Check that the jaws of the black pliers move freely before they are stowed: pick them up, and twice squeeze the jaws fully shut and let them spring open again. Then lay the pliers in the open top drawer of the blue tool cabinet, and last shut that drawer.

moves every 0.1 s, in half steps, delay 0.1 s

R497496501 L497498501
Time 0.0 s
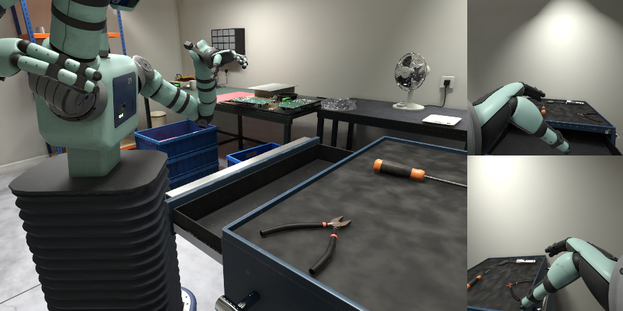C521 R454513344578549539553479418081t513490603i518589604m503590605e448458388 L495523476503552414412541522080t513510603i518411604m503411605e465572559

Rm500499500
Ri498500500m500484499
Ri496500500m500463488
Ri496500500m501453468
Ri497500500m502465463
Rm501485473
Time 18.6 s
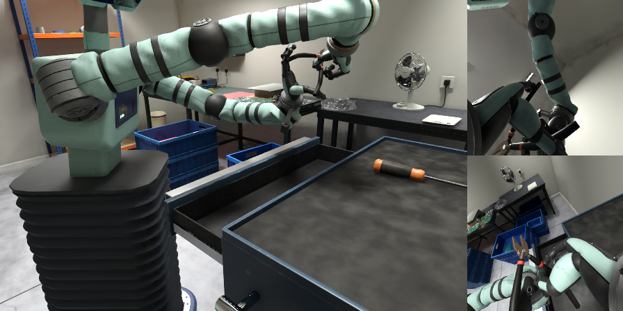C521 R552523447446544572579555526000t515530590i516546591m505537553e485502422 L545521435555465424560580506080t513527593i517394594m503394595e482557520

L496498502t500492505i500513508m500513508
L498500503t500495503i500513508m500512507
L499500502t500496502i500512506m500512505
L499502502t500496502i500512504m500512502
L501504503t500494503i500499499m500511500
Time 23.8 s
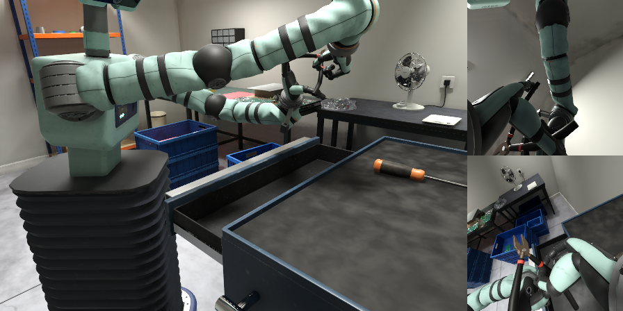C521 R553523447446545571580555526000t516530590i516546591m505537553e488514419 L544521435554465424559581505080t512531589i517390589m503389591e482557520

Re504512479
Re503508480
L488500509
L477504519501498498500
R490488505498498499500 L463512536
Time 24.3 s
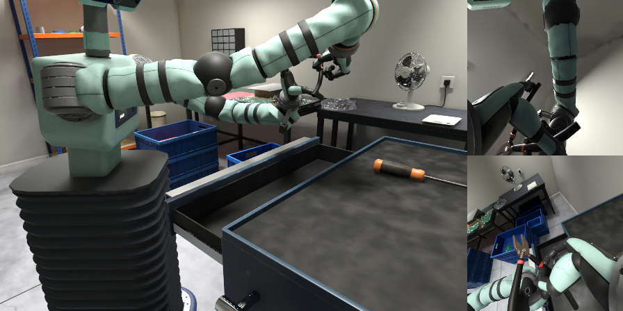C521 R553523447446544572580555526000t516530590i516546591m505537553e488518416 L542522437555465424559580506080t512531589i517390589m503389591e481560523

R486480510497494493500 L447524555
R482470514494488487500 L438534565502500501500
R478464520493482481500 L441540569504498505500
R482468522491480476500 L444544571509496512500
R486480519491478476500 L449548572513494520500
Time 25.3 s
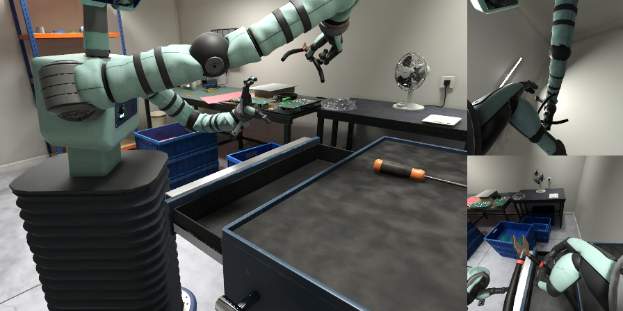C521 R550518455448573545583530548000t516529590i516546591m505537553e487509420 L520546470569498427532591528080t512531589i517390589m503389591e455580563

R502530513491476473500 L482542545518490528500
R503538511491478473500 L485544543518490528500
R504544509490478475500 L489542540519490526500
R505550508490476475500 L491542537519490526500
R505556508490476475500 L492542535518490528500
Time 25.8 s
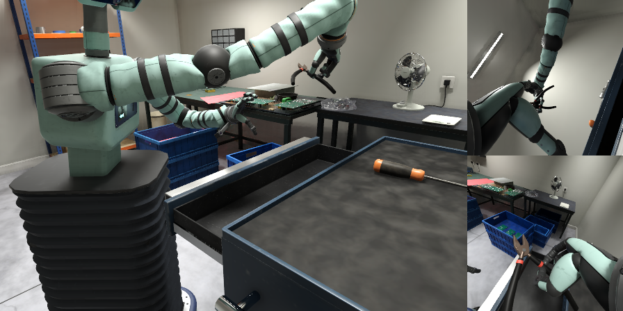C521 R554531458462589524574514566000t516529590i516546591m505537553e487517426 L516562484571533438501588547080t512531589i517390589m503389591e439578578

R505564508491478473500 L493542534520490529500
R507570507491478473500 L497540531520490529500
R509578505490476475500 L499540528518490528500
R509588505490476475500e493560503 L500542526518490528500
R509594505491478476500e491568495 L502540523520490529500
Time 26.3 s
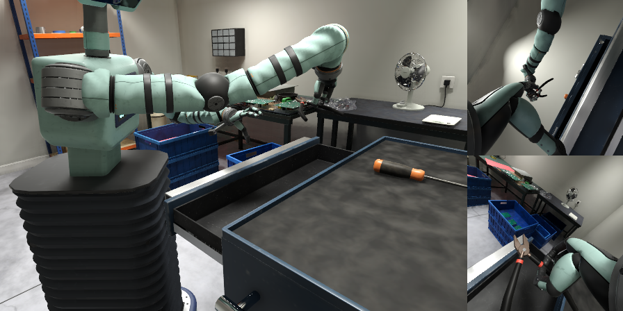C521 R557551460479597510561505579000t516529590i516545591m505537553e486530431 L515574493565559451476576560080t512531589i517390589m503389591e435575583

R507596504492480479500e490566489 L506540520520490529500e508490503
R505598503494482480500e488560488 L508540517518490528500
R503600502494484482500e486552492 L509538512518490528500
R502600501496490488500e487540499 L512538507519490526500
R500598500498494492500e489524503 L513536501519490526500
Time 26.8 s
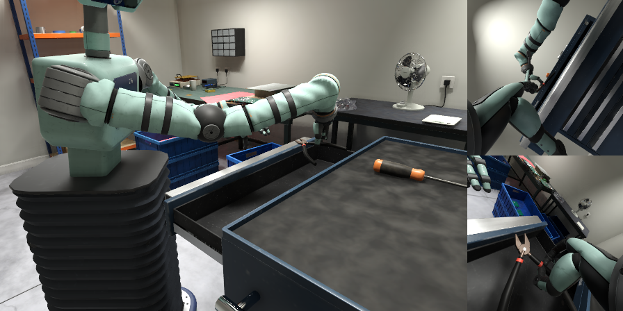C521 R561582461498600500546501589000t516529591i516545591m505537553e482550429 L518588499547583471449553568080t512531589i517390589m503389591e439573584

R501592498t502517490i503485489e494508501 L512530496513492520500
R499582497e502494497 L511524493506496509500
R496562500 L507514493502500504500
R496536500
R494518499
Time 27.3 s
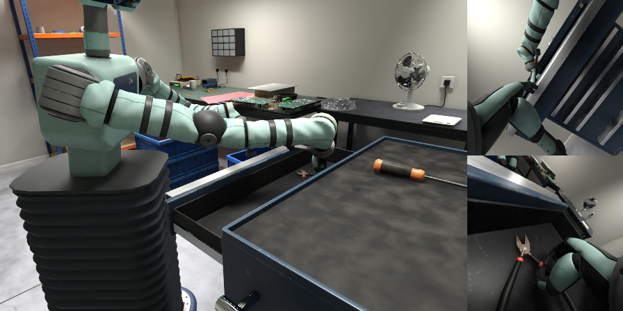C521 R562603462500600500545500589000t517529590i516545591m505537553e482550428 L521595498539589478442543570080t512531589i517390589m503389591e444573581

R494506499
R495500497
hold
Rt501516491
hold
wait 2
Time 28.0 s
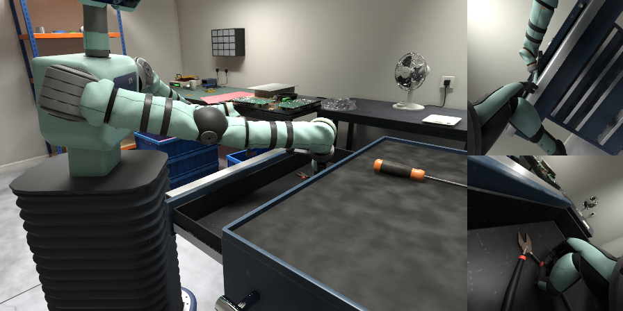C521 R562605462500600500545500589000t516530590i516546591m505537553e483549428 L520595499539589478442543570080t512531589i517390589m503389591e444573581

L499496497
L500496496
hold
hold
Rt501514493i503486490 L500498496501500498500t500499501i500501501m500501501
Rt500507497i501493496 L503500492t500494506i500507506m500507506
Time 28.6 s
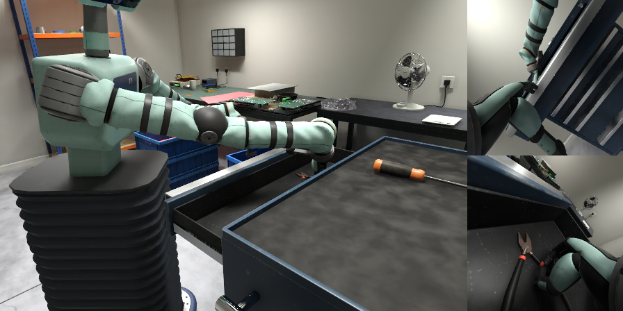C521 R562605462500600500545500589000t516530590i516546591m505537553e483549428 L521595498540589478443543570080t512531590i517390590m503390591e444573580

Rt500499500i500499500 L503498492t500489508i500512509m500512509
Ri500501500 L501496494t500489507i500513509m500512509
Rt500499500i500501500 L501496494t500492505i500513509m500513508
Rt500498500i500502500 Li500512507m500513506
R494492499t500496501i500504500 L500498496t500497502i500513505m500513504
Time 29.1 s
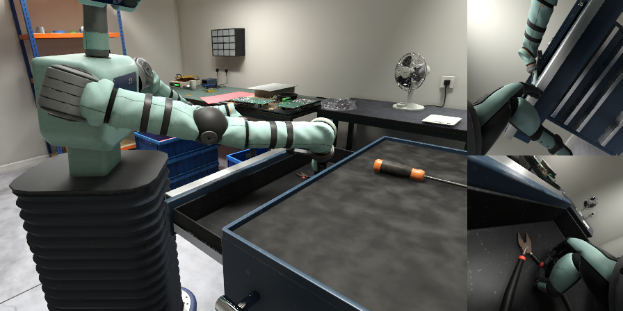C521 R562605462500600500545500589002t516527590i516547591m505537553e483549428 L522595497540589478443543570080t512519599i517405601m503405603e445574579

R494484499t499492499i499513500m500499504 L501498494t500496502i500512503m500511502
R495464497t498492500i498511500m500500505 L501496494t500494503i500503501m500506500
R495442497t499496500i499507500m500500505 L500496496t500492503i500503500m500504500
R497420498m500500505 L500496496t500490503
R498406499501500498500t500501500e507482497 Lt500498500i500501500
